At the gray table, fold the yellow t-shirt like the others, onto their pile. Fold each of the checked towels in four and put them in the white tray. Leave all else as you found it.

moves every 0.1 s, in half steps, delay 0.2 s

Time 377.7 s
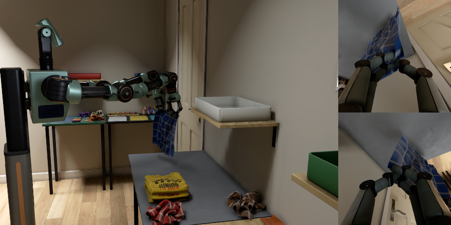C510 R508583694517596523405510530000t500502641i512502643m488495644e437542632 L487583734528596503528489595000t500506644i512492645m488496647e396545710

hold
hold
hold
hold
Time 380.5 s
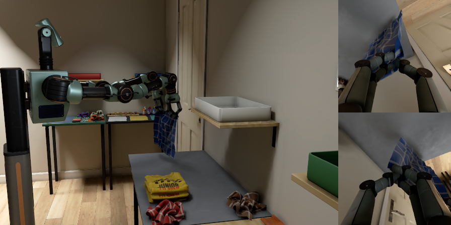C510 R508585695517596523405510529000t500502641i512502643m488495644e437543632 L487586734528596502528489595000t500506644i512492645m488496647e395545709

R469534481493500508500 L471534481498500510500
R460528477491500509500 L459530479497500512500
R457524478491500509500 L456526477497500512500
R459528479491500509500 L458526478497500512500
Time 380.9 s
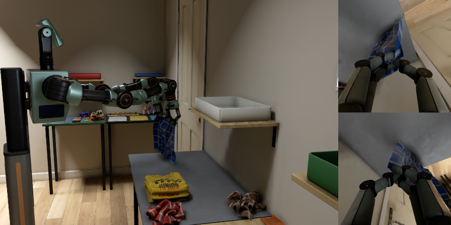C510 R505594692513597519405507529000t500502641i512502643m488495644e436550631 L484594732523597501529492595000t500506644i512492645m488496647e395549707

R461530479493500508500 L461530479496500511500
R464530480493500508500 L464530480495500509500
R464532480495498509500 L462532480495502509500
R464530480497498508500 L463530482495502509500
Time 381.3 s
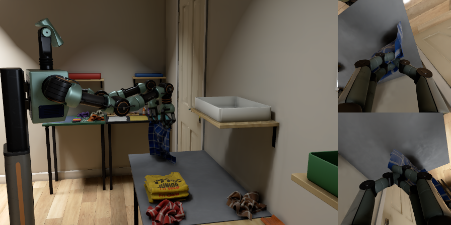C510 R497601688507599514404503529000t500502641i512502643m488495644e432560631 L476601727515599498530497595000t500506644i512492645m488496647e393560704

R463534478498500510500 L463532482494500507500
R464532480499500507500 L464532480494500505500
R466532479501500506500 L464532480494500501500
R464532480503500505500 L462532480493500499500
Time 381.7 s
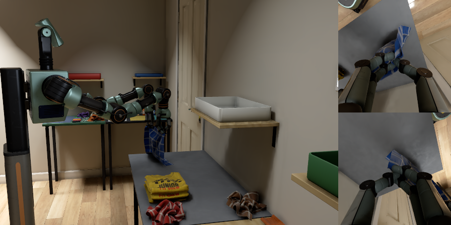C510 R490608684501599512404498529000t500502641i512502643m488495644e428569630 L468608724510599495530502595000t500506644i512492645m488496647e390569702

R464530480505500506500 L462530480493500499500
R463532478505500506500 L462532480491500500500
R465532477505500506500 L464530480491500500500
R463532478505498506500 L463532482491500500500
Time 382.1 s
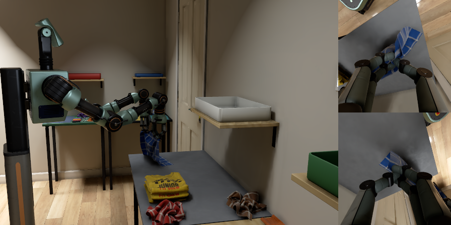C510 R483615680497599514404493528000t500502641i512502643m488495644e423579628 L461615720510599490530507595000t500506644i512492645m488496647e384579699

R466530480505498506500 L465532481492502497500
R464532480506500508500 L465534481490502498500
R464534480508500507500 L464532480490500498500
R464534480508500507500 L462532480490500498500
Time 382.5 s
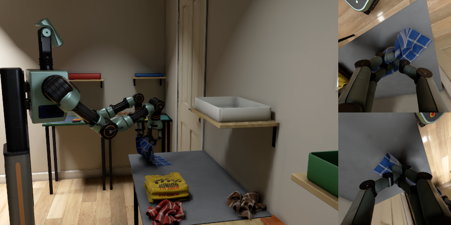C510 R476622676492598518405488527000t500502641i512502643m488495644e417588624 L454622716511598483531512594000t500506644i512492645m488496647e378588696

R466532480507500506500 L465532481492500497500
R469532481507500506500 L468532484492500497500
R488528493501500502500 L488528494498500501500
R509522505495500498500 L509524505504500505500
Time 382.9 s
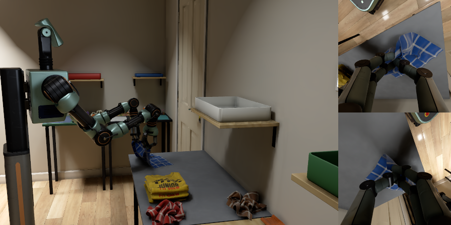C510 R468629672488596523405482527000t500502641i512502643m488495644e411595619 L447629712513596477531518593000t500506644i512492645m488496647e371595694

R528512518488500493500 L531512514512500507500
R534504521485500492500 L537504518515500508500
R523498516490500494500m500490492 L526498512511500504500
L506498504505500502500
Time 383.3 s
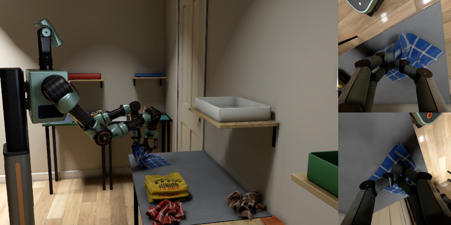C510 R471633674490598519405485527000t500502641i512502643m488495644e411595619 L450633714509598481531515594000t500506644i512492645m488496647e372594694

R497496499499500498500
R496496497t500509495i500495498m500494496
Rt500502498i500500501m500499499
Rt500496501i500505502m500504501
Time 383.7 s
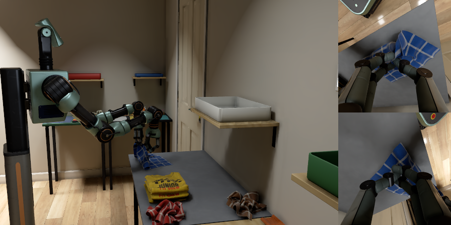C510 R473633675492598515405488528000t500503640i512502643m488496643e413592622 L452633715508599485531512594000t500506644i512492645m488496647e375591694

Rt500493503i500507503m500506503
R500498500t500493503i500507502 L500496500
R503498501m500506503 L503496501
R503498501t500493502i500506502 L503498501
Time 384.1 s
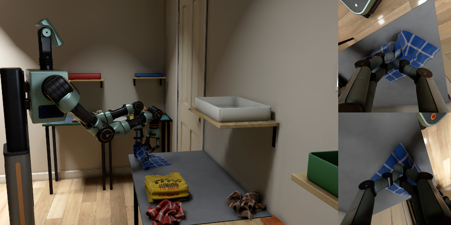C510 R473633675492599515405488528000t500501641i512505644m488498644e413592622 L452633715508599485531512594000t500506644i512492645m488496647e375591694

hold
Rt500493502m500506503
Rm500507503
Ri500499500m500508503
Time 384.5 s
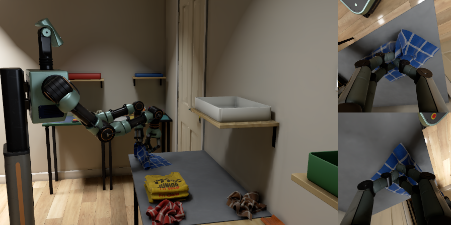C510 R474633675492599515405488528000t500500640i512511646m488498644e414591622 L453633715508599485531512594000t500506644i512492645m488496647e375591694

Rt500493502
hold
Rt500493502m500509504 L495502498499500498500
Rt500493502m500510504 L484512494496500495500
L473522490493500494500
Rt500488504i500496501m500513506 L468526489491500495500
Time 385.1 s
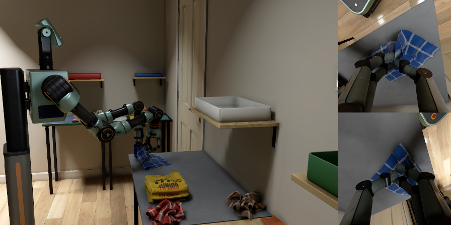C510 R474633675492599515405488528000t500498640i512510646m488497644e414591622 L452634715508598485531512594000t500506644i512492645m488496647e375591694

Rm500513505 L468528489491500495500
Rt500488504i500495500 L468528489491500495500
Rt500493502m500504501 L473524490493500494500
Rm500499500 L484514494
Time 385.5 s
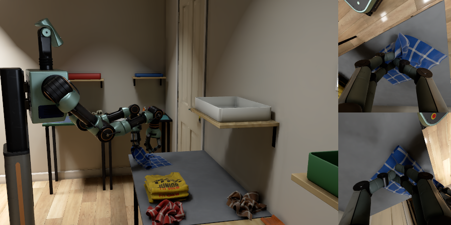C510 R474633675492599515405488528000t500490642i512508647m488505647e414591622 L447639713512597479531516594000t500506644i512492645m488496647e368597693

hold
Rt500501499i500495498m500493497
Rt500511494i500488494m500486493
Rt500520490i500482490m500481489
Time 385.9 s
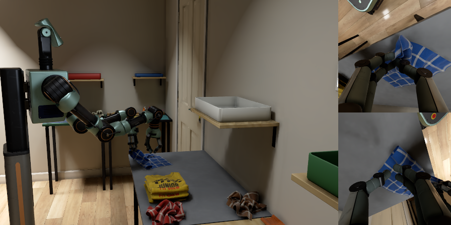C510 R474633675492599515405488528005t500484644i512505647m488508648e414591622 L443643712514596476531519593000t500506644i512492645m488496647e364600692

Rm500485491
Rt500510496i500492496m500492496 L496496497
Rt500502499i500497499m500497499
Rt500496502i500502501m500502501
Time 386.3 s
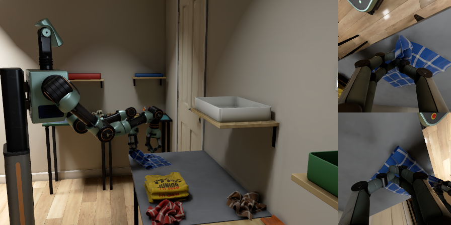C510 R474633675492599515405488528000t500492640i512497643m488497643e414591622 L444643712514596476531519593000t500506644i512492645m488496647e364600692

Rt500491504i500505503m500506503
Rt500493503i500505502
hold
R501500502500494500500t500496501i500506501m500505501 L498494501t500485491i500509496m500514492
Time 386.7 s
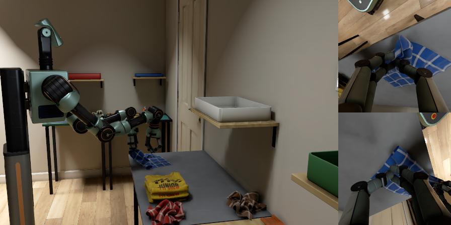C510 R474633675492599515405488528000t500488642i512499644m488500644e414591622 L443642712514596476531519593000t500506644i512492645m488496647e364600692

R503504505501486497500t500489501i500517502m500517502 L498490501t500504498i500493500m500495498
R502506508501482497500t500484501i500524501m500524501 L498488501t500523501i500479502m500479500
R502508510500482496500t500485501i500521500m500521500 L498486501t500526502i500475502m500471500
R502506510500482496500i500517499m500517499 L497486504t500524502
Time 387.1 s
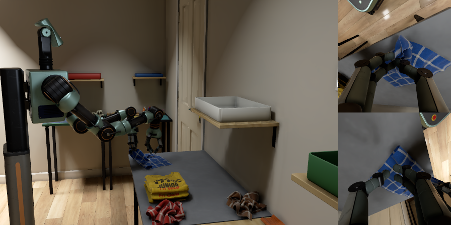C510 R475634676492599515404488524011t500480644i512508646m488508647e415590622 L443642712514596476531519593000t500506644i512491644m488496646e364600692

R502506508501482497500t500496500i500510500 L497486504t500512500i500491500
R502506508501480497500t500499500 L499484507503504501500t500505500m500495500
R503508507500480496500 L502480510505506502500t500501500i500499500
R503506507502482495500 L505482515508508503500
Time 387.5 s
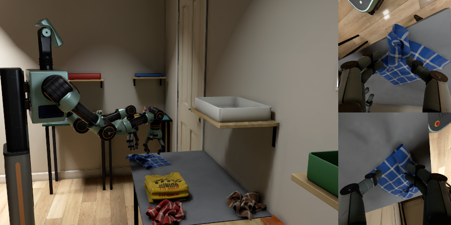C510 R475636678492599514401491511048t500466645i512530646m488531647e416589624 L443639713514596476531519593048t500533646i512468646m488468646e365600693

R503506507503482496500 L505484515509510505500
R502506508501482497500 L506488517511512504500
R502508510500482496500 L507492519511512504500
R502506510500482496500 L506498522511512504500
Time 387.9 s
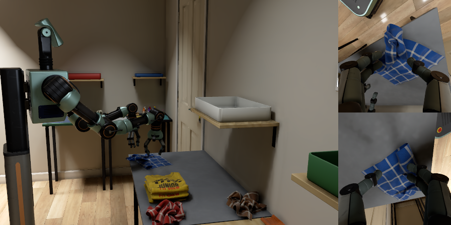C510 R476638680493599514400493497050t500466645i512532647m488533647e417587624 L444636716510597480536515592050t500534645i512467646m488467647e368598694

R502506508501482497500 L505502524510510502500
R502506508501482497500 L505506524512510501500
R501506506501484497500 L504508522512512503500
R501504506501486497500 L506510522511512504500
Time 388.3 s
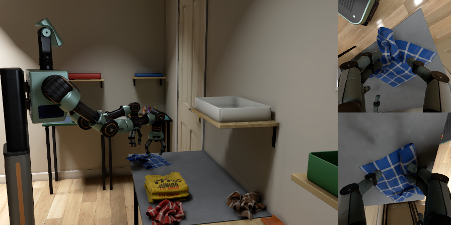C510 R477640682493599513401496484050t500466645i512532647m488533647e418585626 L446636720507599487544509590050t500534645i512467646m488467647e371595696

R503502505501486497500 L506510522511510504500
R501502502501490497500 L502506514507506501500
R498500501 L500502504
hold
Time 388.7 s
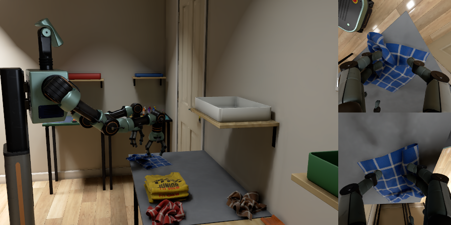C510 R478641684494599513404497473050t500466645i512532647m488533647e419583627 L447638726503600494551503586050t500534645i512467646m488467647e373593698

hold
hold
hold
hold
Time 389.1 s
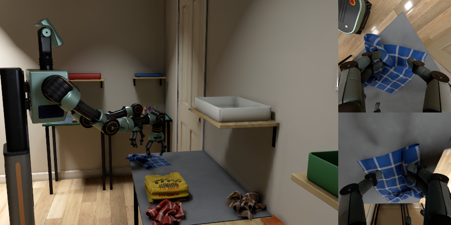C510 R478641684494599513404498471050t500466645i512532647m488533647e419583627 L448639726504600495551502586050t500534645i512467646m488467647e373593698

R496496497
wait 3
B502500500
B511500500
B525500500
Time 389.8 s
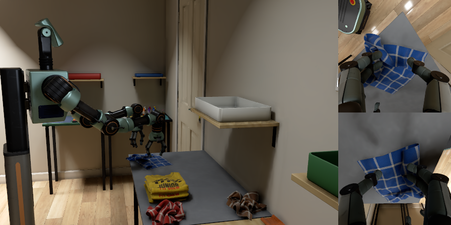C510 R478641684494599513404498471050t500466645i512532647m488533647e419584627 L447639726504600495551502586050t500534645i512467646m488467647e373593698

B536500500
L507504506 B538500500
L504502503501502502500 B530500500
B515500500
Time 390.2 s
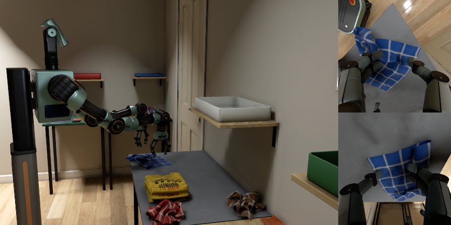C510 R487641689494599513404498471050t500466645i512532647m488533647e427583631 L457639731504600495551502586050t500534645i512467646m488467647e380592702

hold
hold
hold
hold
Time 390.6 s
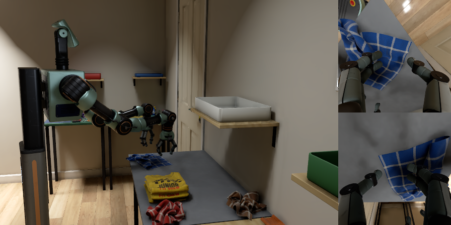C510 R493641692494599513404498471050t500466645i512532647m488533647e433584634 L462639734503600496552502585050t500534645i512467646m488467647e388593705

hold
hold
hold
hold
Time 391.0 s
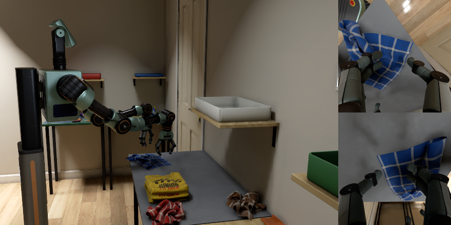C510 R493642692494599513404498471050t500466645i512532647m488533647e433583634 L462639734503600496552502585050t500534645i512467646m488467647e387592705

hold
hold
R503520501495498498500 L499526503502506504500
R505542502487494495500 L495552504504512505500
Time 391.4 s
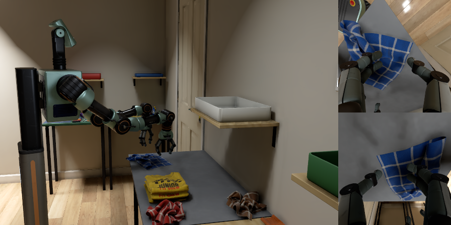C510 R492641692494599513404498471050t500466645i512532647m488533647e433584634 L462639734503600496552502585050t500534645i512467646m488467647e387592705

R504554503484494494500 L493566503505512506500
R504550503488494494500 L493560503504510505500
R500540500 L496546502
R498526496 L497530499
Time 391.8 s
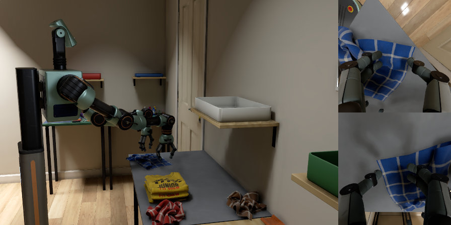C510 R494650692496600504405498468050t500466645i512532647m488533647e436578637 L461649735499600498558502582050t500534645i512467646m488467647e387592706

R496516495e527450511 L497518499
R495510494e529438510 L497514499
R494504492e516470506 L497508499
R492504493e496512497 L497504499
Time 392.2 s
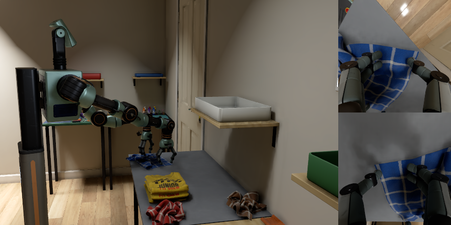C510 R494656693497600503406498467050t500466645i512532647m488533647e441569639 L461656735499600499559502581050t500534645i512467646m488467647e387592706

Re491524495
L499498498
hold
hold
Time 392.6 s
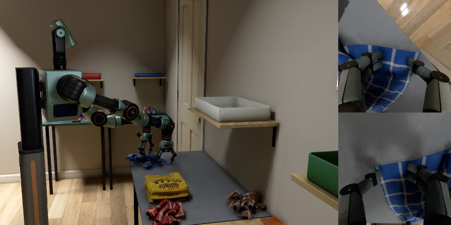C510 R494657692497600503405498467050t500466645i512532647m488533647e443567639 L461657735499600499559502581050t500534645i512467646m488467647e387592706

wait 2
R495498494 L497500499
R495500494 L497502499
R495500494 L497504499
L497506499
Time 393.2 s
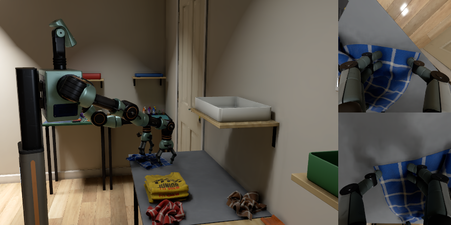C510 R494657692497600503406498467050t500466645i512532647m488533647e442567639 L461657735499600499559502581050t500534645i512467646m488467647e387592706

Ri500501500 L497508499
R495500494
hold
hold
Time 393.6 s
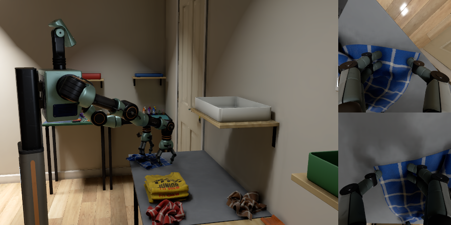C510 R494657692497600503405499467050t500466645i512532647m488533647e442567639 L461658735499600499559501581050t500534645i512467646m488467647e388592707

Rt500505500i500495500m500495500 Lt500495500i500505500m500505500
hold
R496502495i500495500m500495500 L496506497
Rt500505500i500495500m500495500 Lt500495500i500504500m500505500
R493504494i500495500m500495500 Lt500495500i500504500m500505500
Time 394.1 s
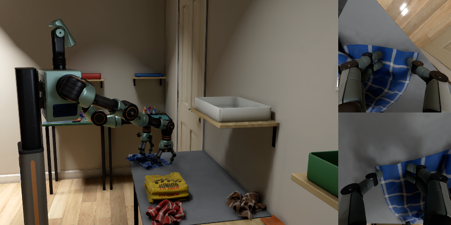C510 R494657692497600503406499467045t500468645i512530647m488530647e442567639 L461658735499600499559501581046t500532645i512469646m488469647e388591707

Rt500505500i500495500m500495500 L496508497t500495500i500504500m500505500
Rt500505500i500495500m500495500 Lt500495500i500504500m500505500
Ri500495500m500495500 Lt500495500i500504500m500505500
Rt500504500i500496500m500495500 Lt500495500i500504500m500505500
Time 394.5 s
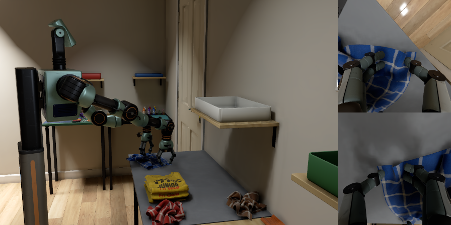C510 R494657692498600503405499467036t500472645i512525646m488525647e442568639 L461658735499600499559501581037t500528645i512473646m488473646e388591707

Rt500504500i500496500m500495500 Lt500495500i500504500m500505500
Rt500504500i500496500m500495500 L494508496t500495500i500504500m500504500
R493502494t500504500i500496500m500495500 Lt500495500i500504501m500504501
Rt500504501i500496501m500495500 Lt500494500i500504501m500504501
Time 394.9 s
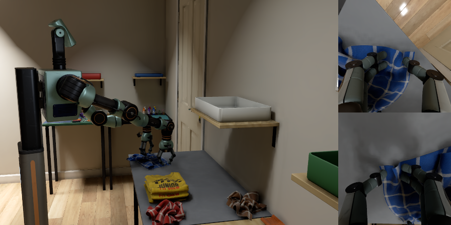C510 R494657692498600503405499467026t500477645i512521646m488519647e442568639 L461658736500600499559501581029t500524646i512477646m488479646e388591707

Rt500504501i500496501m500495500 Lt500494500i500504500m500505500
Rt500504500i500496500m500495500 Lt500494500i500505500m500506500
Rt500505500i500495500m500495500 Lt500494500i500505500m500506500
R496504495t500505500i500495500m500495500 L495508498t500494500i500505500m500505500
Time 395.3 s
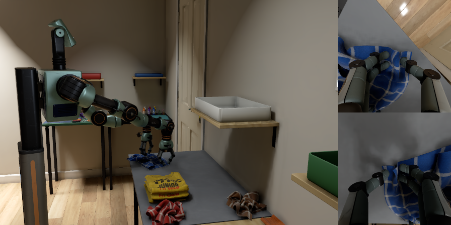C510 R494657692498600503405499467017t500481646i512517647m488513647e442568639 L461658735500600499559501581019t500519646i512482647m488483647e388592707

Rt500504500i500495500m500494500 L494508496t500494500i500505500m500506500
Rt500504500i500495500m500494500 Lt500494500i500505500m500506500
Rt500504500i500495500m500494499 Lt500494499i500505500m500506499
Rt500504500i500496500m500494499 Lt500493499i500505500m500506499
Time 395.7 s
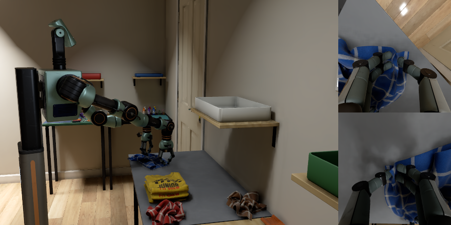C510 R494657692498600503405499467005t500487645i512511646m488507647e442568639 L461657736500600499559501581009t500514646i512487647m488489647e388592707

Rt500502500i500495500 Li500505500m500506500
R493504494t500499500i500495500 Lt500494500i500505500
Ri500495500m500496499 Lt500498499i500506499m500502499
Ri500494500 Li500507500
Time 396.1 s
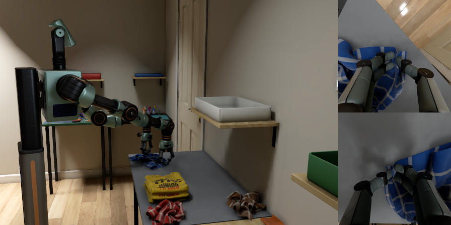C510 R494657692498600503405499467000t500488646i512507647m488504648e442568639 L461657735500600499559501581000t500510646i512492647m488493647e388592707

Rt500508497i500496498m500494497 Lt500495498i500503499m500504498
Rt500517492i500489494m500487493 L496508497t500485494i500509496m500511496
R496504497t500525487i500483490m500481489 Lt500476488i500515492m500518492
Rt500525486i500483490m500480489 Lt500472484i500520489m500522489
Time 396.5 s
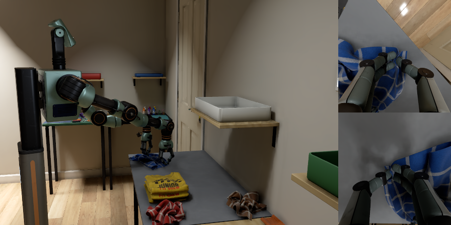C510 R493657692498600503405499467000t500487646i512503647m488502647e442568639 L461657735499600499559501581000t500511647i512495647m488494647e388591707

Li500519489
R493502494t500524487 L495506498
hold
R493504494
